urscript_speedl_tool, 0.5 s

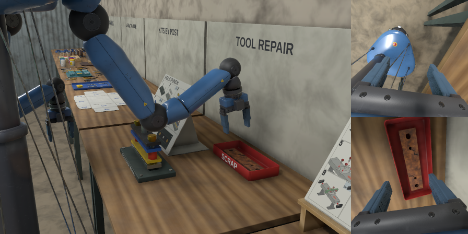R 227 410 1207, 16 98 6, 92 -17 36, 80. L -501 517 1397, 0 100 0, 85 0 52, 80. Base. Camera 569, 0 29 96, 100 0 0

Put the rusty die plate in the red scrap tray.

speedl(in_tool([0.000, 0.000, 0.000, 0.00, 0.00, 0.00]), a=5) # right
rq_move(39) # right
speedl(in_tool([0.000, 0.000, 0.000, 0.00, 0.00, 0.00]), a=5) # left
rq_move(37) # left
set_base([0.000, 0.000, 0.000])
